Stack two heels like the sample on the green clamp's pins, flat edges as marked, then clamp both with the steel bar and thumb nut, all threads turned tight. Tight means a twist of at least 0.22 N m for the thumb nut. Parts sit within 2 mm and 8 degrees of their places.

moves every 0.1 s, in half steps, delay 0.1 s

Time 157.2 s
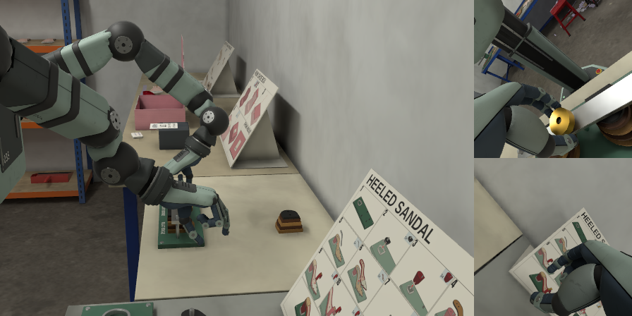C518 R487601445532595503594468513020t512517604i513562605m505536562r491534556e421519393 L461621540500600501588499548039t514487605i520434605m505436605r492465549e431530551

L500498500500388500500t499500500r500501504
L500498500500388500500t499499500r500500503
L500498500497388499500
L501498502499388498500r500500501
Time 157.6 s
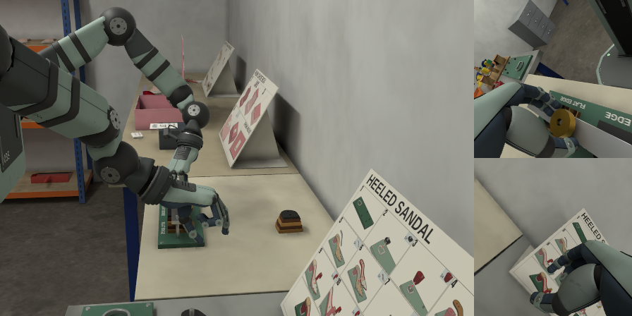C518 R487601445532595503594468513020t512517604i513562605m505536562r491534556e421519393 L461621540499600501523499597043t513489605i520433605m505433605r492466554e423522565

L500498504500390500500r500500501
L499498503500388500500
L501498502499388498500
L500498500499390498500
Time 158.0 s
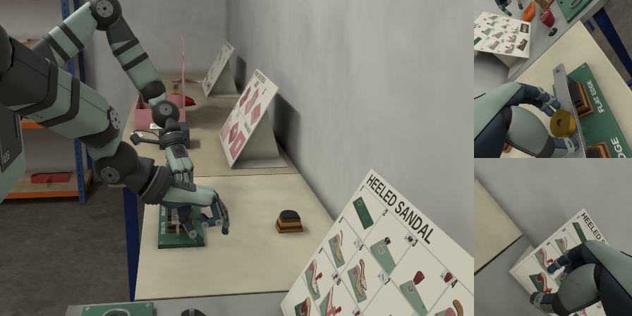C518 R487601445532595503594468513020t512517604i513562605m505536562r491534556e421519393 L461621541499600500443499582043t513489605i520433605m505433605r492466555e414514570

L498498501499396498500e498474447
L498498501500404500500e506484452
L500498500500410500500e513496457
L500498500499412498500e525506449
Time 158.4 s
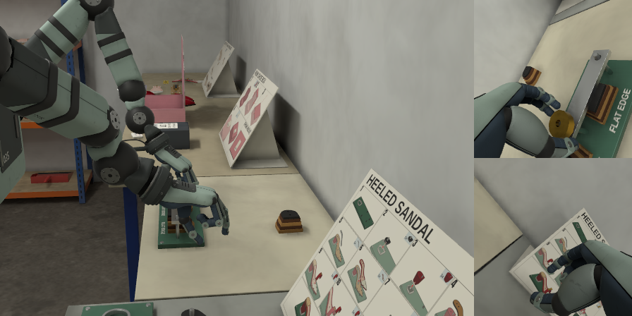C518 R487601445532595503594468513020t512517604i513562605m505536562r491534556e421519393 L461622541499600500402499519043t513489605i520433605m505433605r492466555e413509562

L498500501499412498500e534518444
L497500499500406500500e540526431
L499500498499396503500
L497500499499388503500
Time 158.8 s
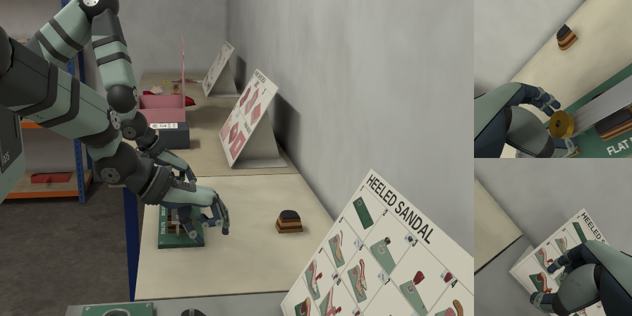C518 R487601445532595503594468513020t513517604i513562605m505536562r491534556e421519393 L461621542500600499411499455043t513489605i520433605m505433605r492466555e419511551

L496500500500386500500
L494500499500386500500
L496502500499386503500
L496502500499386503500
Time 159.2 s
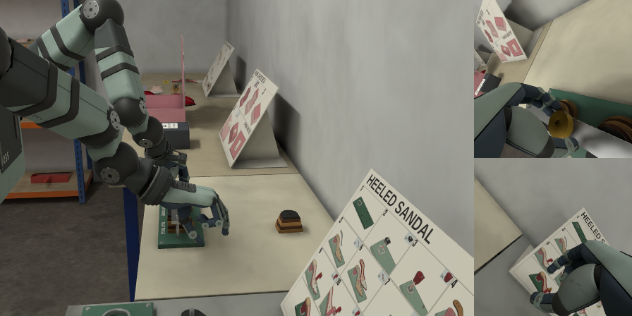C518 R487601445532595503594468513020t512517604i513562605m505536562r491534556e421519393 L461621541501600499474500404043t513489605i520433605m505433605r492466555e424517536

L496502500498388501500
L496500500500390500500e526550489
L496500500498388501500e521544489
L496500498498388501500
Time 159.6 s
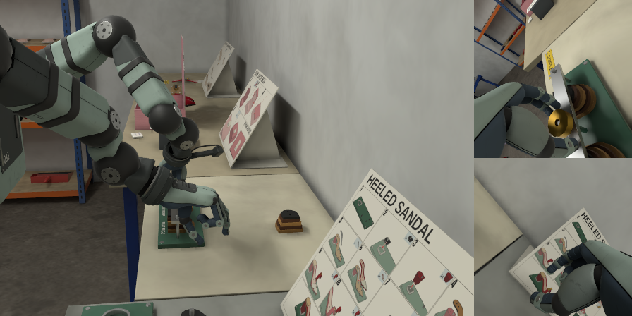C518 R487601445532595503594468513020t512517604i513562605m505536562r491534556e421519393 L460621541501600500554500416043t513489605i520433605m505433605r492466555e430528533

L497498499498390501500e518536529
L497500502498388501500e515526554
L497498502498390501500t500499500i500501500
R497498502 L497498502498404501500t500496500i500504500m500504500e501522600
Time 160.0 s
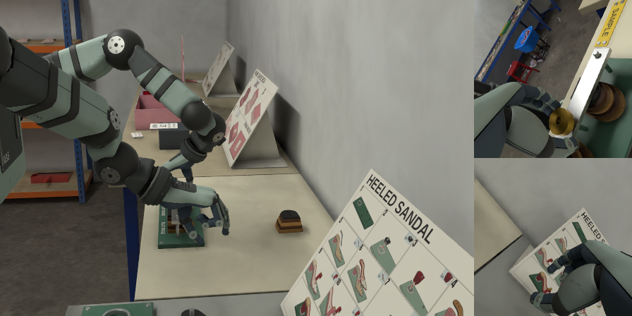C518 R487601445532595503594468513020t512517604i513562605m505536562r491534556e421519393 L461621540501600500599499484043t513489605i520433605m505433605r492466555e434535540

L497498502500424500500t500492500i500508500m500507500
L497498502500452500500t500490500i500510500m500510500
Lt500498500i500501500m501500500
L497500499t500493498i499503499m500502499r500500499
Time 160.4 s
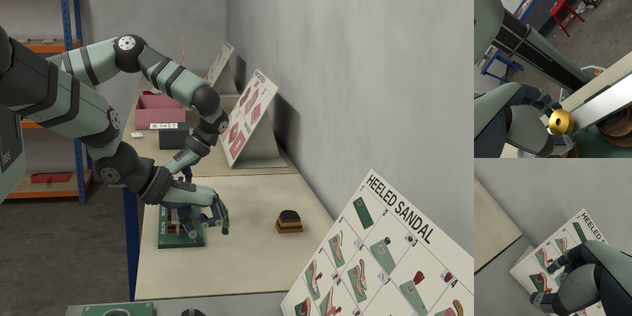C518 R487601445532595503594468513020t512517604i513562605m505536562r491534556e421519393 L461621541500600501592500540030t513482605i520439605m505440605r492466555e433539559

Lt501486496i499507498m500505498r500500497
Lt502480494i499510498m500509497
Li499510498
Li499511498m500508498r500500498
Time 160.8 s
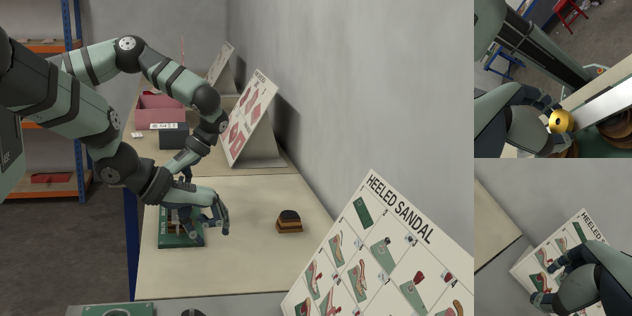C518 R487601445532595503594468513020t512517604i513562605m505536562r491534556e421519393 L461621541500600501591500541026t513480604i520440605m505441604r492466553e433539560

L494498499500518500500t500487497i499508498m500506499r500500498
L494500499500542500500r500500498
L494500499500568500500t500485496r500500498
L496500500502592499500t501482495i499509498m499507498r500500498
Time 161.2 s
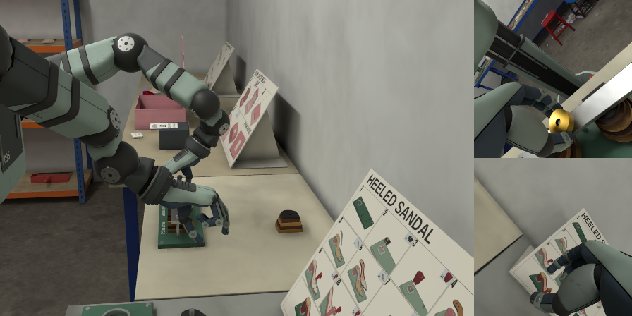C518 R487601445532595503594468513020t512517604i513562605m505536562r491534556e421519393 L460621541500600500598500522026t513480604i520441605m506442605r492466551e434537554

L496500500502604499500t501480494i498510498m499508497r500499498
L496500500500606500500r500499498
L497500502500608500500
L497500502499608498500i499511497r500499499
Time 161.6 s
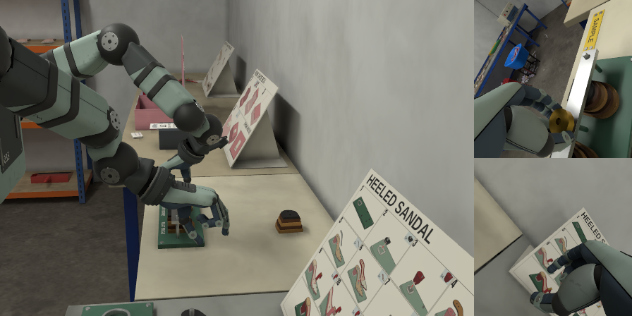C518 R487601445532595503594468513020t512517604i513562605m505536562r491534556e421519393 L460621541500600500586500449026t514480604i520440605m505442604r492465548e432531533

L497500502501606497500t500482495r500499499e472460470
L499500503501606497500t499487497i500508498m501504499e479466496
L499500503500606500500t500485496i499508498m501505498r500499499e482468516
L501500502500606500500t501483495i499510498m501506498
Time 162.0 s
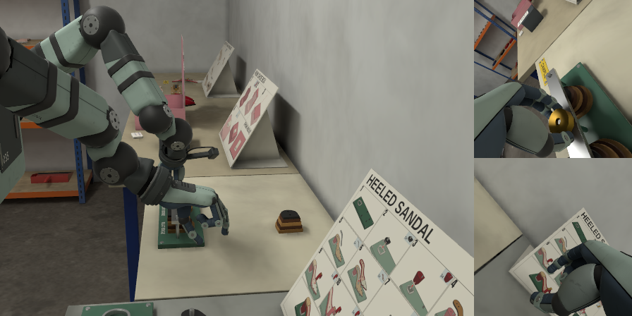C518 R487601445532595503594468513020t512517604i513562605m505536562r491534556e421519393 L460621541500600500523500403026t512480604i520441605m505442604r492464547e426522527

L503500501501606497500t502481495m500508498
L503500501501606497500i498510498
L503498501499606498500m500509497
L504498500499606498500e487474562
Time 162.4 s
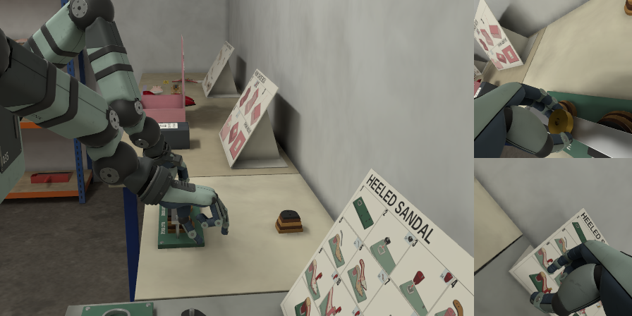C518 R487601445532595503594467513020t512517604i513562605m505536562r491534556e421519393 L460621542500600500447500415025t511479604i520441605m505441605r491464547e420514530

L504500500499602498500
L504500500501596497500t505481494e483482572
L504500500501592497500e480484552
L503498498501586497500e486492553
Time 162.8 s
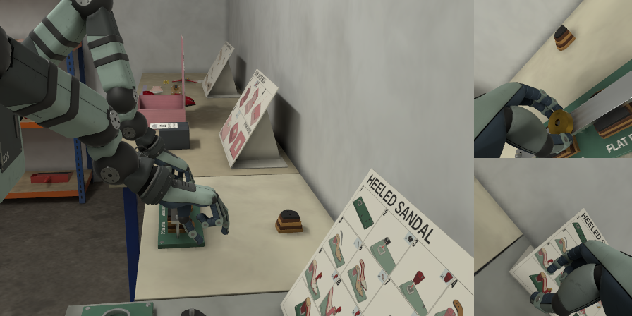C518 R487601445532595503594468513020t512517604i513562605m505536562r491534556e421519393 L460622542499600500404499473025t511480604i520442605m505442604r491464547e417508544

L503498498499582498500
L504498500500586500500
L503498498500594500500
L503498498499600498500t504478494m500506498
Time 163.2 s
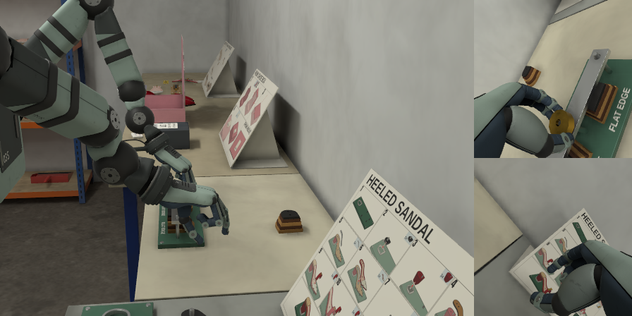C518 R487601445532595503594468513020t512517604i513562605m505536562r491534556e421519393 L461622541499600500406499535026t512481604i520442605m505443604r491464547e413508560

L502498496499604498500
L502498496500608500500
L501498494500610500500
L500498496500608500500t501478494
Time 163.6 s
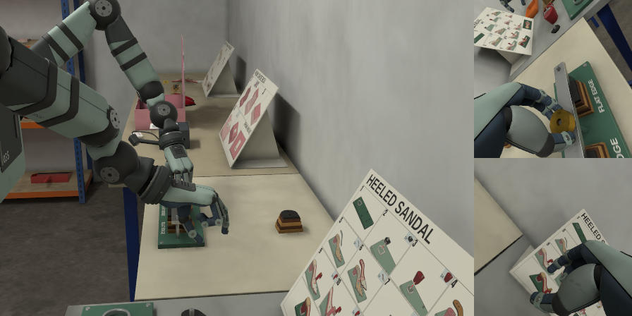C518 R487601445532595503594468513020t513517604i513562605m505536562r491534556e421519393 L461622541499600500457499590026t514481604i520442605m505443604r491464547e415515571

L498500497500608500500t500479494
L497500495502608499500
L495500496502608499500
L495500496501608502500
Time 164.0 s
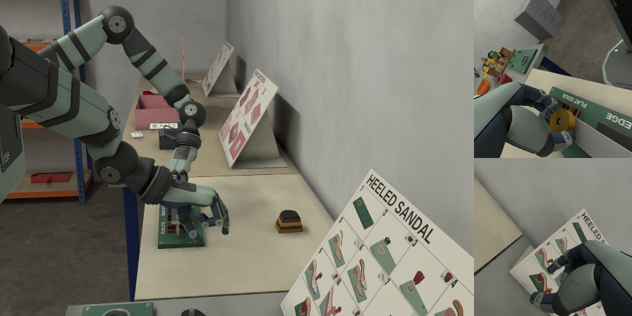C518 R487601445532595503594468513020t512517604i513562605m505536562r491534556e421519393 L461622541501600500534499594026t515480604i520441605m505443604r491464547e423523565

L496500498503608501500t499479494
L494500499503608501500
L494500499503608501500
L494502499503596501500
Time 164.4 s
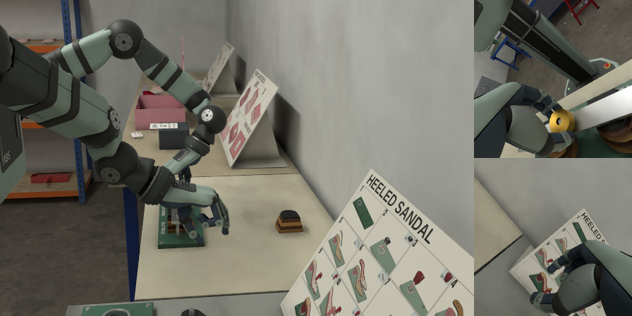C518 R487601445532595503594468513020t512517604i513562605m505536562r491534556e421519393 L461622541501600500591499542025t514480604i520441605m505443604r491464547e431530552

L496502500503576501500
L496500500503550501500
hold
hold
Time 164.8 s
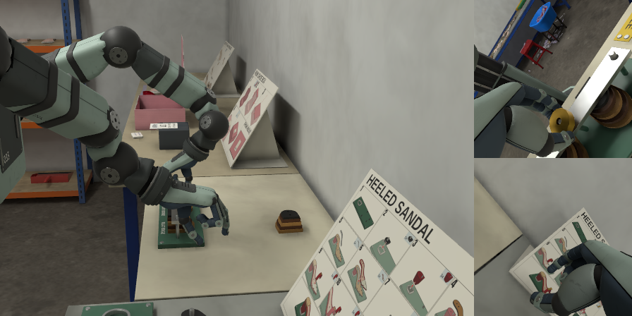C518 R487601445532595503594468513020t512517604i513562605m505536562r491534556e421519393 L460621541501600500600499495025t514480604i520441605m505443604r491464547e433532535

Lt499481495
Lt499491498i500505499m500503499
Lt501500500i500499500m500500501
L497500499500496500500m500499500
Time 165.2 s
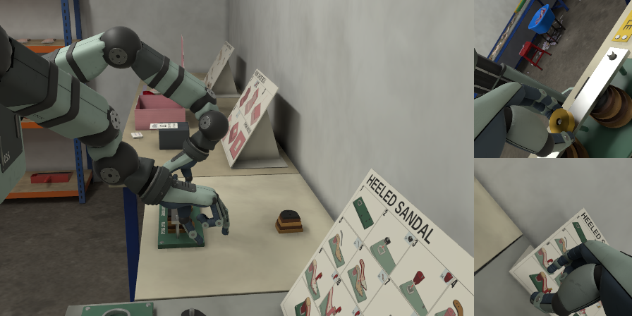C518 R487601445532595503594468513020t513517604i513562605m505536562r491534556e421519393 L460621541501600500600499495026t513481604i520441605m505442604r491464547e433532534

L498500501500490500500t500501500
L498500504501470502500i500499500m500499500
L499500503501446502500t499501500i500498500m500498500
L499500503500418500500t500505500i500495500m500494500r500500501
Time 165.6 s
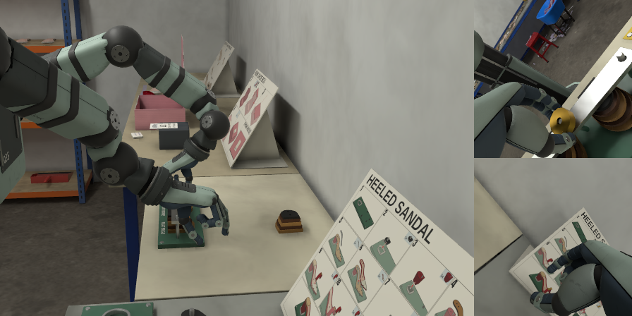C518 R487601445532595503594468513020t512517604i513562605m505536562r491534556e421519393 L460622540500600500599500511029t513482605i520439605m505441605r491464547e433532538

L499498503499398498500t500507500i500494500m500492500r500501504
L499496503499390498500t500506500r500503505
L498496501498390501500t499503500r500502506
L500498500498388501500
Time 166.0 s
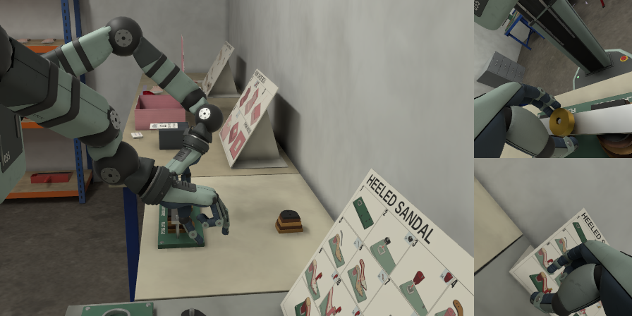C518 R487601445532595503594468513020t512517604i513562605m505536562r491534556e421519393 L461622541500600501565499576042t513488605i520433605m505434605r492466551e430528556

L500498500500390500500r500500504
L501498502500388500500
L501498502499388498500
L499498503499388498500
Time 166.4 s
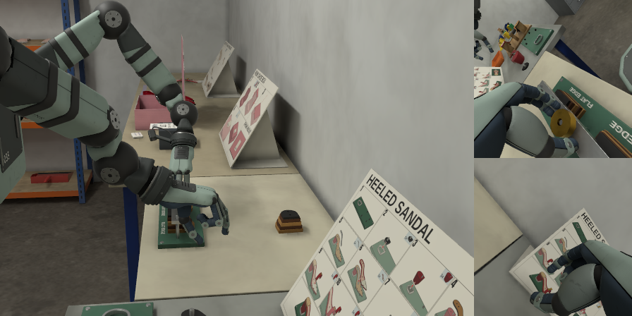C518 R487601445532595503594468513020t512517604i513562605m505536562r491534556e421519393 L461622541499600501487499599043t512489605i520433605m505433605r492466555e421520567

L499498503499390498500
L501498502500388500500
L500498500500390500500
L500498500499398498500
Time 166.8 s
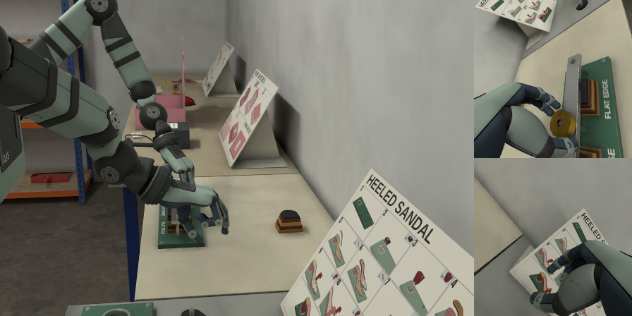C518 R487601445532595503594468513020t512517604i513562605m505536562r491534556e421519393 L461622541498600500418498558043t512489605i520433605m505433605r492466555e414512568

L498498501499406498500e506484445
L498498501499410498500e512496455
L498498501499414498500e521506450
L500500500500412500500e530518446
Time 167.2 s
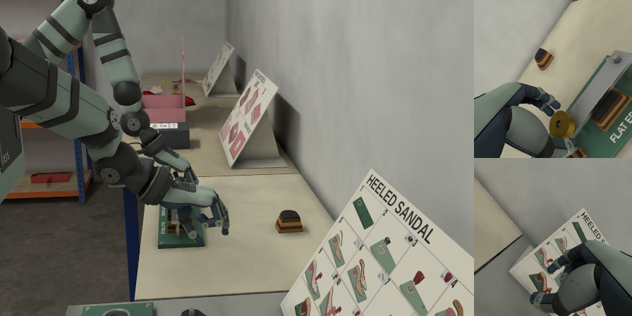C518 R487601445532595503594468513020t512517604i513562605m505536562r491534556e421519393 L461622542499600500400499492043t512489605i520433605m505433605r492466555e414508557

L497500499498404501500e535526431
L497498499498392501500
L497500499500388500500e530532423
L496502500501386502500
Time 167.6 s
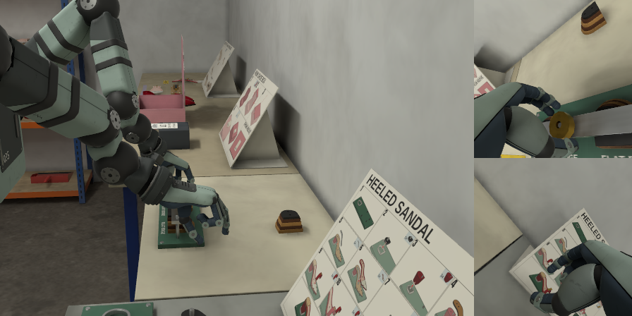C518 R487601445532595503594468513020t513517604i513562605m505536562r491534556e421519393 L461621542500600499431499428043t512489605i520433605m505433605r492466555e420512543

L496502500499386503500e533548470
L496502500498386501500
L494502501498386501500
L496500500498388501500
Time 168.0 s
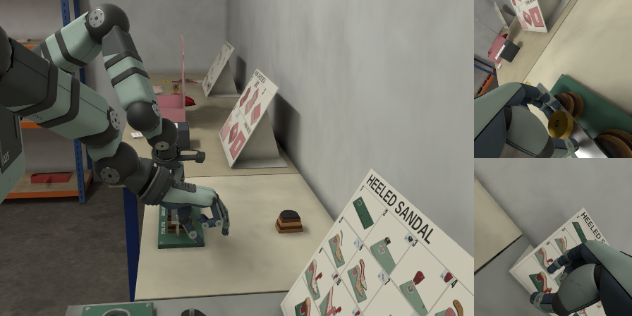C518 R487601445532595503594468513020t513517604i513562605m505536562r491534556e421519393 L461622542501600500508499400043t512489605i520433605m505433605r492466555e427521535

L494500499498388501500e526550489
L494500499499388503500e519544486
L497498499498390501500e519540505
L498498501500390500500e517534532
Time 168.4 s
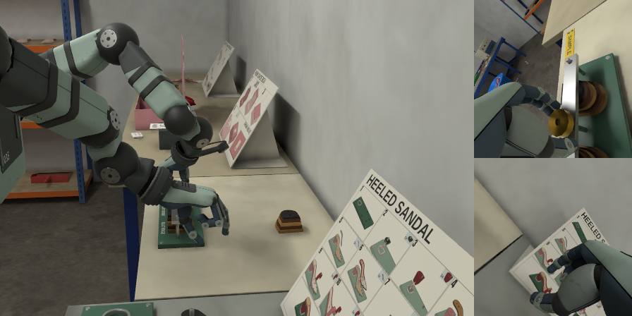C518 R487601445532595503594468513020t512517604i513562605m505536562r491534556e421519393 L460622541500600500580500440043t512489605i520433605m505433605r492466555e432530533

L497500502498388501500e514528562
L497500502498390501500t500498500i500502500m500501501
L497500502498408501500t500495500i500505500m500504501e500522599
L497498502498430501500t500491500i500508500m500508500
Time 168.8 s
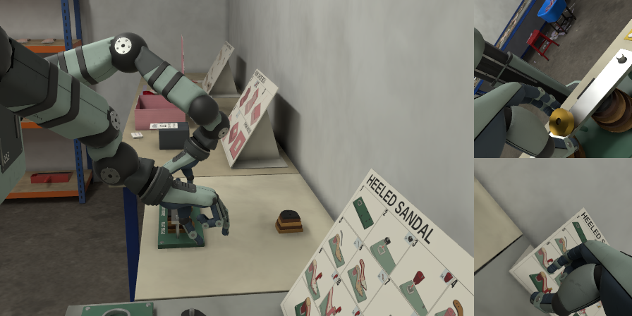C518 R487601445532595503594468513020t512517604i513562605m505536562r491534556e421519393 L461622541500600501599500516042t512488605i520434605m505433605r492466555e434537546

L498498501500460500500t500489500i500510500m500510500
L498498501500484500500t500496500i500506500m500506500
Lt500501500i500501500
Lt501493498i499504498m500503498r500500499
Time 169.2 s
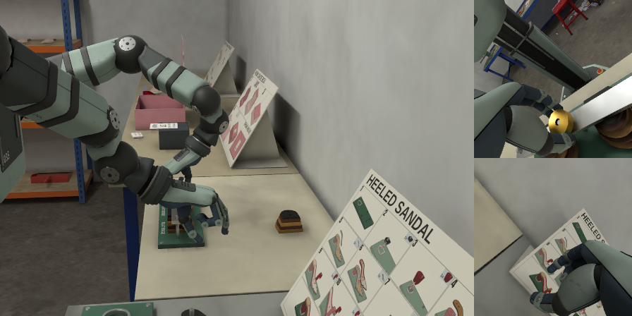C518 R487601445532595503594468513020t512517604i513562605m505536562r491534556e421519393 L461621541500600500591500541029t512482605i520441606m505441606r492466555e433539559

Lt502483496i499508498m500507497r500500497
Lt502477493i498512497m500510496
L497498499500504500500
L494498499502522499500i498512497r500500498
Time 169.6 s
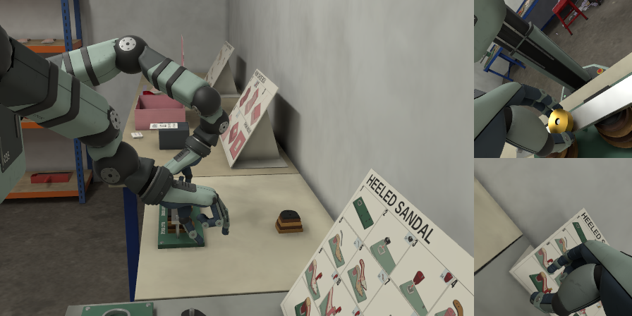C518 R487601445532595503594468513020t512517604i513562605m505536562r491534556e421519393 L461622541500600500592500540026t513480604i520441605m505442605r492466553e433539559

L494500499502546499500r500500498
L494500499500574500500r500500498
L496500500500594500500t501481494i499511497m500508497r500500498
L494500501502604499500t501483496i499510498m500507498r500500498
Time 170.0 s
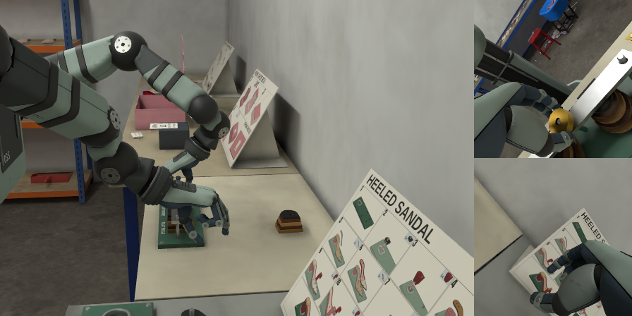C518 R487601445532595503594468513020t512517604i513562605m505536562r491534556e421519393 L461622541500600500600500500025t513480604i520441605m505443605r492466551e434536547

L495500503501606497500t500481495i499511497m500508497r500499498
L498500504499606498500t500479494i498512497m500509497r500499498
L498500504500606500500t500481494i498511497m500507497
L498500504502604499500t500485496i499509498m500506498r500499499e472464470
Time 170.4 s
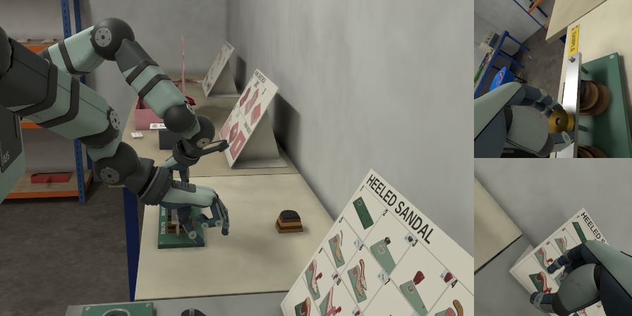C518 R487601445532595503594468513020t512517604i513562605m505536562r491534556e421519393 L460622541500600500571499429025t513480604i520442605m505443605r492465548e430528530

L498500504502604499500t501485496r500499499e483468506
L500500504500604500500t501484496i499509498
L502500503499606498500t501481495i498510498m500507498e476462510
L503498501501606497500t502479494i498511497m500508497
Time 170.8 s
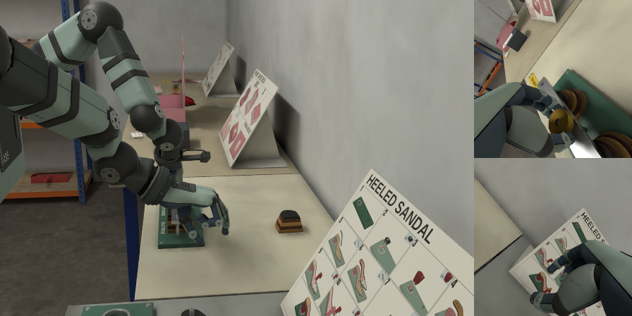C518 R487601445532595503594468513020t513517604i513562605m505536562r491534556e421519393 L460622542499600500500500400026t512481604i520442605m505443605r492464547e425520528

L503500501501604497500t503478493
L504500502499604498500
L504498500499604498500
L504498500501598497500
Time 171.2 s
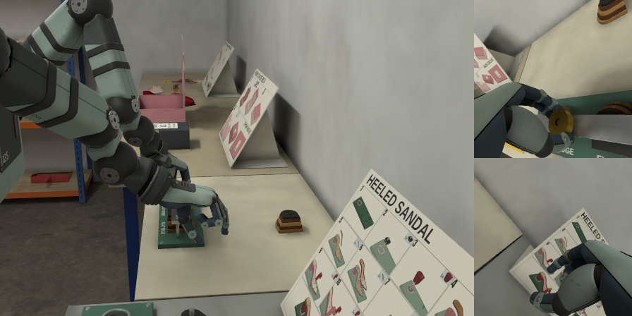C518 R487601445532595503594467513020t512517604i513562605m505536562r491534556e421519393 L460622542499600500430499429025t512481604i520442605m505443605r492464547e419512532

L504498500501588497500e487486583
L504498500499584498500e483492595
L506496499499582498500
L506496499499582498500
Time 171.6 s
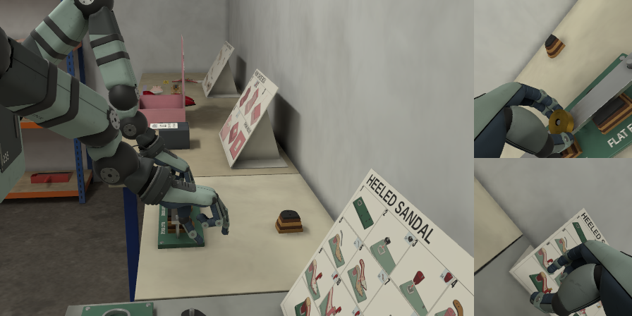C518 R487601445532595503594468513020t512517604i513562605m505536562r491534556e421519393 L460622542499600500401499487025t512481604i520442605m505443605r492464547e416508549

L506498499499586498500
L506498499499592498500
L503496498501598497500
L503498498501604497500
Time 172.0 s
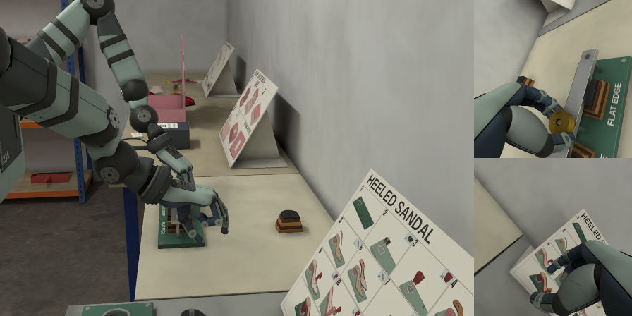C518 R487601445532595503594467513020t513517604i513562605m505536562r491534556e421519393 L461622541499600500413499550025t513481604i520443605m505444604r492464547e411512572

L502498496500606500500
L502498496500608500500
L501498497500608500500
L500498496500606500500
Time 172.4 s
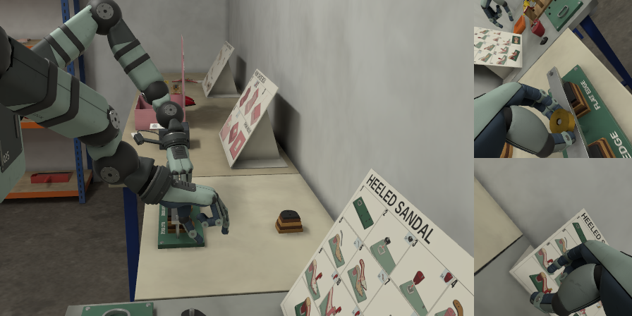C518 R487601445532595503594468513020t512517604i513562605m505536562r491534556e421519393 L461622541500600501474499596025t514481604i520443605m506444604r492464547e414518576

L498498497500594500500
L498498497500576500500
L499498498501548502500t499478493m499506498
L499498498501522502500
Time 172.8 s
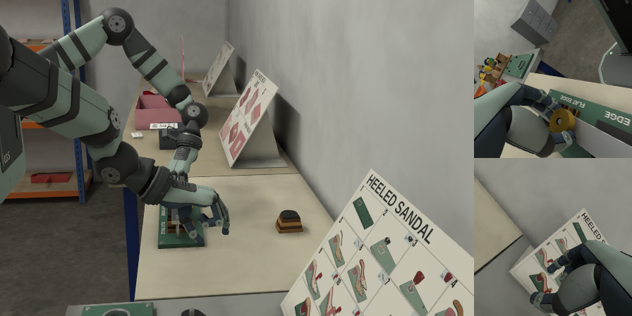C518 R487601445532595503594468513020t512517604i513562605m505536562r491534556e421519393 L461622541500600500535500594025t515481604i520442605m506444604r492464547e423524569

hold
hold
L499498498t498479494
Lt499490498i499505499m500503499
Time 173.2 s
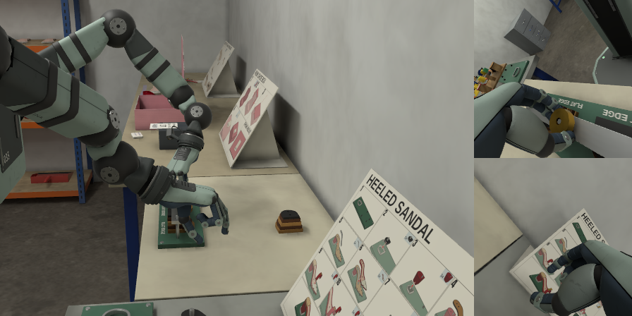C518 R487601445532595503594468513020t512517604i513562605m505536562r491534556e421519393 L461622541500600500540500592025t514481604i520442605m505444605r492464547e424525567

L499498498500498500500t501500500i500499500m501500500
L499498498500494500500t501501500m500499500
L497498499501488502500i500499500
L498500501501470502500t500500499i500499500m499499500
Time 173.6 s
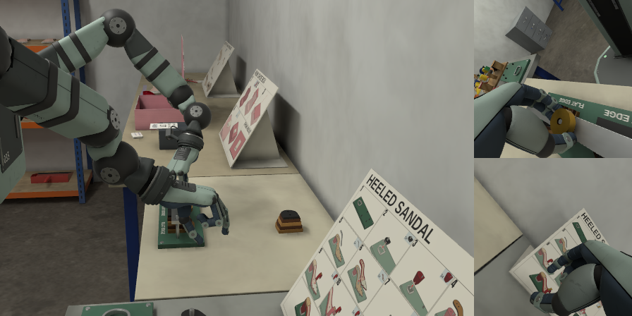C518 R487601445532595503594468513020t512517604i513562605m505536562r491534556e421519393 L461622540500600500537500593029t514483604i520441605m505443605r492464547e424524567

L498500501500448500500t500500499i500498500m500498500
L498500504500422500500t500504500i500495500m500494500r500500501
L498500504500402500500t500506500i500493500m500491500r500501504e456476546
L497498502498392501500
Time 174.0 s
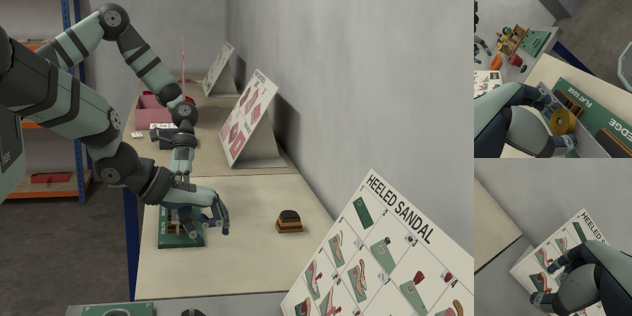C518 R487601445532595503594468513020t512517604i513562605m505536562r491534556e421519393 L461622541500600501492499600035t514486604i520437606m505439605r492464548e419521572

L498498501498390501500t499502501m501495501r500501505
L499498503500390500500r500501504
L501498502500392500500t499499500m501499500r500501504
L500498500499402498500
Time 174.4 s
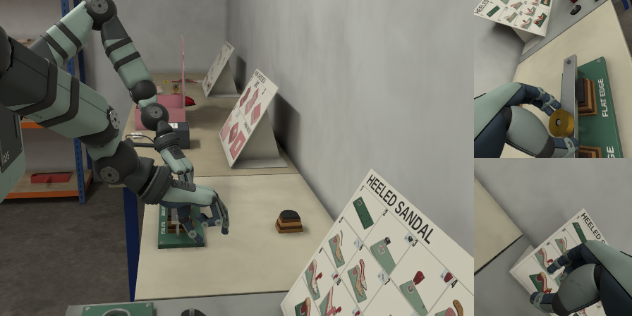C518 R487601445532595503594468513020t512517604i513562605m505536562r491534556e421519393 L461622541498600500422499563044t513489605i520433606m505433606r492466553e411515578

L498498501499410498500e518478437
L498498501500416500500
L499498498500420500500e529484395
L499500498500420500500e531500408
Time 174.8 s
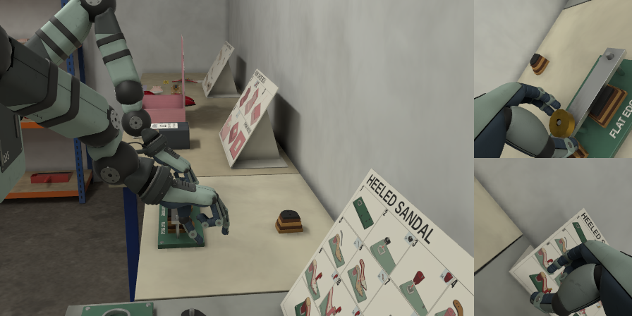C518 R487601445532595503594468513020t512517604i513562605m505536562r491534556e421519393 L461622542499600500400499502043t513489604i520433606m506433605r492466555e413510564

L497502499500416500500e534518430
L497500502498406501500e534524425
L497500502498398501500
L496500500500392500500
